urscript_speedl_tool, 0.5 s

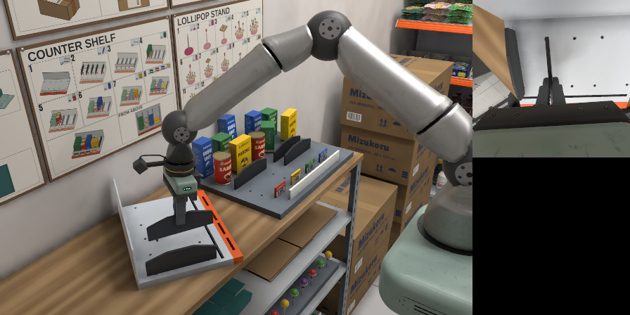R -151 594 866, -9 100 -4, -40 0 92, 5. Base. Camera 688, -1 45 89, 100 3 0

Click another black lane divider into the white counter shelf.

speedl(in_tool([0.029, -0.016, 0.036, -0.01, 0.01, 0.09]), a=5)
rq_move(255)
set_base([0.000, 0.000, 0.000])
